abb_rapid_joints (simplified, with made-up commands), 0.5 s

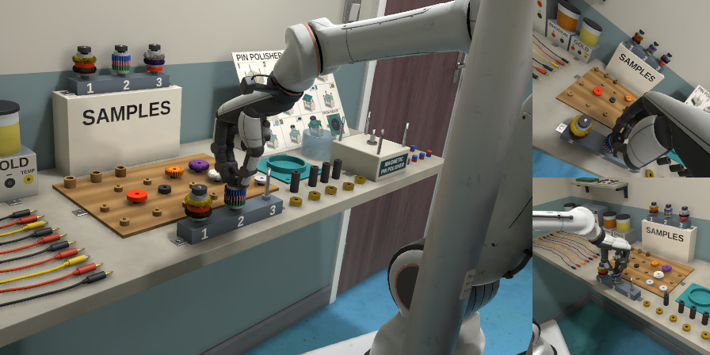R joints -12 -24 131 -12 42 -8, 476 112 95, 0 1 -100, 98 19 0, 16, tips 20 47 176, 34 83 178, 8 85 179, -14 61 80, -31 59 73. Torso joints 394. Base. Camera -360 558 463, 80 -49 -36, -49 -87 10
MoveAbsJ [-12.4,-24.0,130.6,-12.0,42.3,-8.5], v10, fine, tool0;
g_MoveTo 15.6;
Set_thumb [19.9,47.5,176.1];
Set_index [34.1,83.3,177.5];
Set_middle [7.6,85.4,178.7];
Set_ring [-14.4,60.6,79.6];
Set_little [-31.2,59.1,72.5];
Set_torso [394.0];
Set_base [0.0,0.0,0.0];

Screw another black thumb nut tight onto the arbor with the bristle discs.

MoveAbsJ [-24.4,-21.4,128.5,-46.2,55.8,41.6], v300, fine, tool0;
g_MoveTo 0.6;
Set_thumb [26.7,83.2,162.0];
Set_index [30.8,67.6,171.6];
Set_middle [8.0,65.5,169.3];
Set_ring [-15.1,61.5,79.0];
Set_little [-30.6,59.1,72.5];
